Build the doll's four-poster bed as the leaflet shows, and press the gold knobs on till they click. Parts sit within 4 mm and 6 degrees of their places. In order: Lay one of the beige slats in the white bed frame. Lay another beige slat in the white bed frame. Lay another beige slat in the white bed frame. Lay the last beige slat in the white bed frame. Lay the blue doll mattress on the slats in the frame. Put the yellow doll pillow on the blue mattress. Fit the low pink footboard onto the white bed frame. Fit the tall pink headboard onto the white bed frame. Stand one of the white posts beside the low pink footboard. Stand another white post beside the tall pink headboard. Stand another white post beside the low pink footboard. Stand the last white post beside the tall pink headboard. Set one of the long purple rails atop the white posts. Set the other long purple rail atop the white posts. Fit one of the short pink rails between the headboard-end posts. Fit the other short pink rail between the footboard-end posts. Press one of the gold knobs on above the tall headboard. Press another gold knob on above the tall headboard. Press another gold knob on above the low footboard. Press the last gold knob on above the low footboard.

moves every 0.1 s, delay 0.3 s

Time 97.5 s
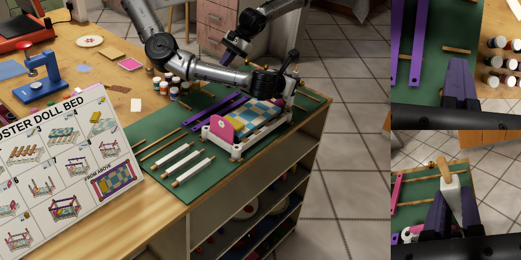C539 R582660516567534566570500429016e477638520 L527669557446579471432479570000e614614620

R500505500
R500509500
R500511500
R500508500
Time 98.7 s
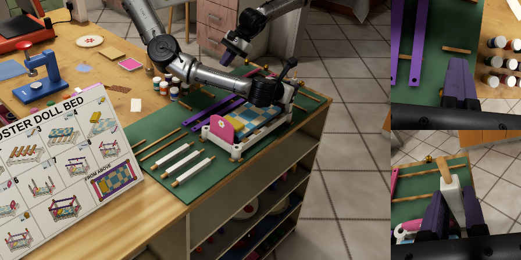C539 R582666515567534566570500429025e479640522 L527669557446579471432479570000e614614620

hold
R495488494e493493492
R489475489499500501500e486487486
R487465486495500505500e483478481
R487465488490500509500e485471479
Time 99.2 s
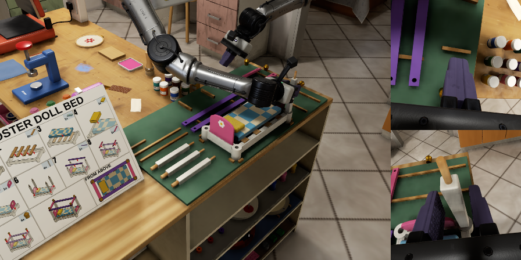C539 R582666515567534566570500429033e479640522 L527669557446579471432479570000e614614620

R483476485488500512500
R475492481487500513500
R467504476487499514500
R464509473487499514500
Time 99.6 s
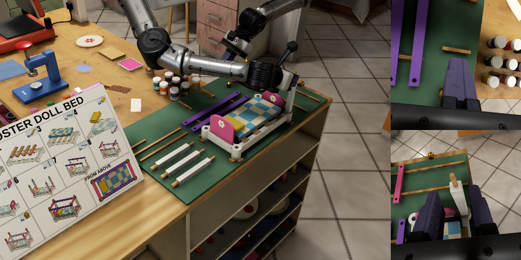C539 R576653510564546562570499429033e472632515 L527669557446579471432479570000e614615620

R463511471487500514500e479482489
R463512472486500514500e479482490
R462511472486500514500e480483491
R462511471487500514500e482486493
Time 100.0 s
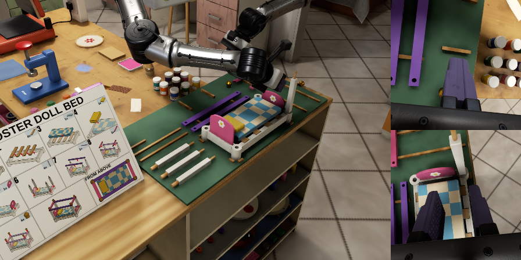C539 R563654500552569551570500429033e465623509 L527669557446579471432479570000e614615620

R462511471487500514500e484487494
R462510471486500514500e484487495
R462510472486499514500e485489496
R462510471487499514500e486489497
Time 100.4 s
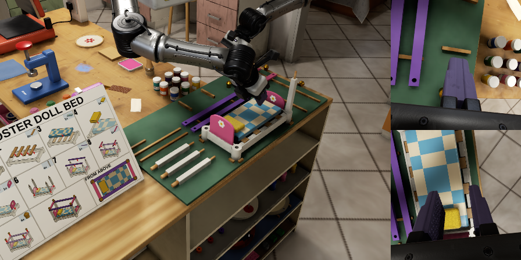C539 R547659488536586536570500429033e456616505 L527669557446579471432479570000e614615620

R462510471487500514500e487490497
R462509471486500514500e488490497
R463511472486500514500e489493498
R465513474487500513500e492495498
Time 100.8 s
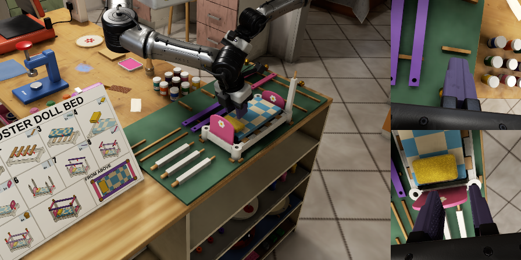C539 R531664476518597518571500429033e450612503 L527669557446579471432479570000e614614620

R470517477487500513500
R475522481486500514500
R482528486486500514500
R487531490487500513500
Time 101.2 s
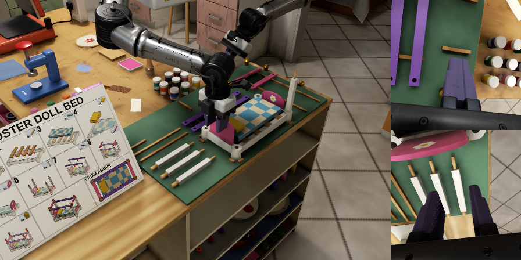C539 R516669464499600498571500429033e445609502 L527669557446579471432479570000e614615620

R493530494490500510500
R497525497493500507500
R499515499
hold
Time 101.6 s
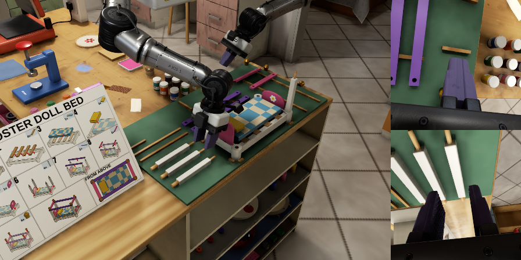C539 R508680458480596480571500429033e447611503 L527669557446579471432479570000e614615620

hold
hold
R501512501
R500525501
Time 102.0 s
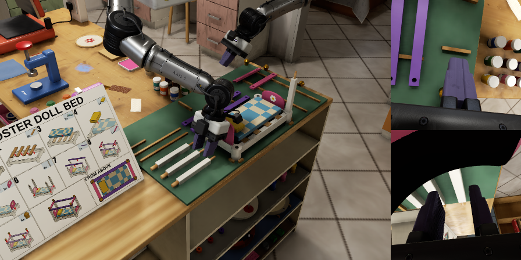C539 R508685458476594476571500429033e450615503 L527669557446579471432479570000e614615620

R500530501
R500526500
R500519500
R500511499
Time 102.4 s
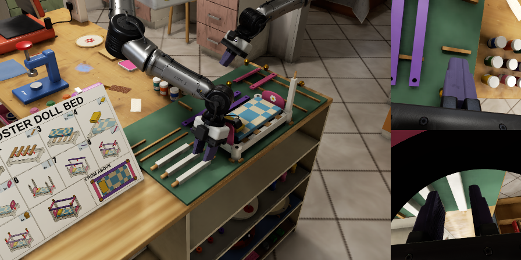C539 R508692458476594476571500429033e451617504 L527669557446579471432479570000e614615620

R500505500
hold
hold
R500500500500500500467
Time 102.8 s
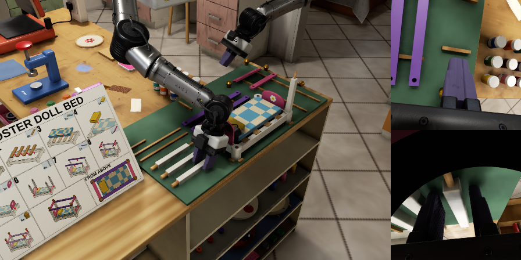C539 R508699458476594476571500429033e454622506 L527669557446579471432479570000e614615620

hold
hold
hold
hold
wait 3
